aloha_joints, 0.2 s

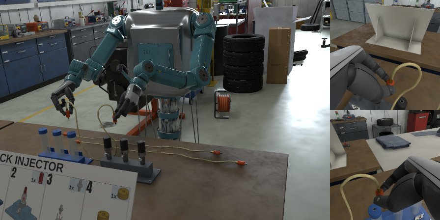R joints 49 12 -34 76 10 -58 85, 687 -107 218, 41 56 -72, 81 -59 1, 3, tips 15 33 124, 16 56 126, 6 45 62. L joints 46 10 -33 81 0 -66 91, 673 111 218, 47 -49 -73, -73 -69 -1, 2, tips 14 -34 124, 16 -56 126, 6 -46 62. Torso joints 392. Base. Camera 1588 764 630, -84 -42 -34, -43 90 -5
[0.807, 0.167, -0.569, 1.414, 0.006, -1.152, 1.593, 0.02, 0.014, -0.034, 0.124, 0.016, -0.056, 0.126, 0.006, -0.046, 0.062, 0.863, 0.212, -0.599, 1.322, 0.181, -1.013, 1.478, 0.03, 0.015, 0.033, 0.124, 0.016, 0.056, 0.126, 0.006, 0.045, 0.062, 0.392, 0.000, 0.000, 0.000]

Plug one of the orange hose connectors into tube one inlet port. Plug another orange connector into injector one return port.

[0.830, 0.125, -0.610, 1.342, -0.030, -1.107, 1.665, 0.00, 0.019, -0.062, 0.111, 0.022, -0.028, 0.111, 0.006, -0.045, 0.062, 0.874, 0.207, -0.622, 1.277, 0.186, -0.962, 1.515, 0.00, 0.017, 0.048, 0.119, 0.018, 0.041, 0.120, 0.006, 0.045, 0.062, 0.392, 0.000, 0.000, 0.000]
